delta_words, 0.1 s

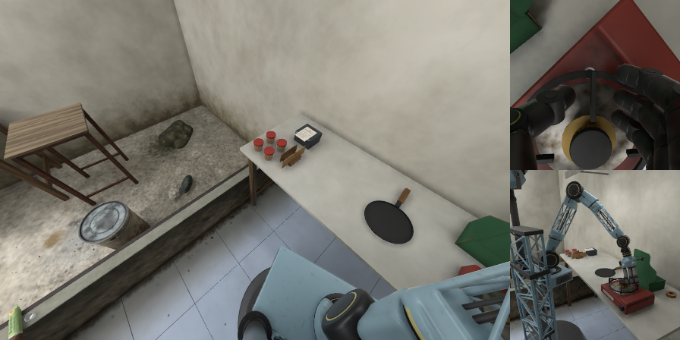R 851 627 -71, 30 94 -14, -11 -12 -99, 43, tips 0 -34 176, 30 31 178, 0 32 178, -30 31 178. Base. Camera 757, 0 80 60, 100 0 0

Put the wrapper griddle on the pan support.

R up 9 away 1 tipaway 0 close 1t500500500m500499500r500500500 B500500500
